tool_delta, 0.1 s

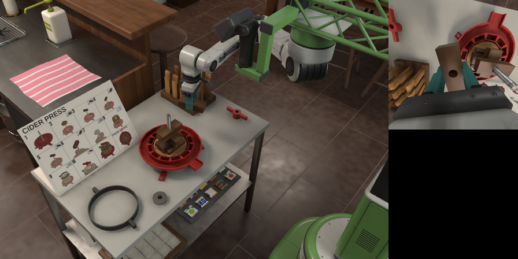R -11 961 1167, 0 100 0, -38 0 -93, 42. Base. Camera 1172, 0 69 72, 100 0 0

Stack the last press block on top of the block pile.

R481545458500500514490 B500500500
